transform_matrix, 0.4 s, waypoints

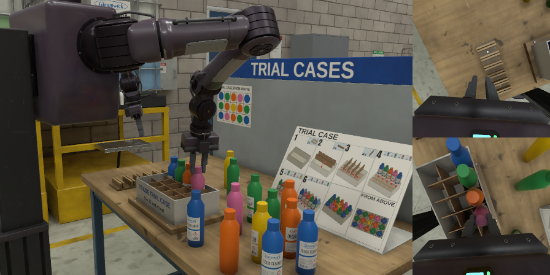R 416 -83 966, 8 19 -98, 92 -39 0, 25. L 487 357 1018, 17 -12 -98, -57 -82 0, 18. Base. Camera -332 -934 1290, 66 72 -19, 74 -68 1
right matrix: 0.380 0.922 0.080 0.416 0.902 -0.388 0.191 -0.083 0.206 -0.001 -0.978 0.966; gripper: 0.025
left matrix: 0.806 -0.567 0.171 0.487 -0.555 -0.824 -0.116 0.357 0.207 -0.002 -0.978 1.018; gripper: 0.018
base: 0.000 0.000 0.000

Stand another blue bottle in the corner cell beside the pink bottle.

right matrix: 0.381 0.921 0.080 0.416 0.901 -0.389 0.191 -0.083 0.207 -0.001 -0.978 0.967; gripper: 0.038
left matrix: 0.806 -0.567 0.171 0.487 -0.555 -0.824 -0.117 0.357 0.207 -0.001 -0.978 1.017
